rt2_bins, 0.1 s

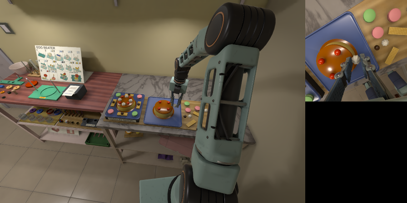R 521 -75 108, -1 0 -100, -44 -90 1, 24. Base. Camera 0 127 695, 69 -7 -72, -10 -99 0

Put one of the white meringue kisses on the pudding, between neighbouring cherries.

0 131 134 125 128 128 135 211 128 128 128
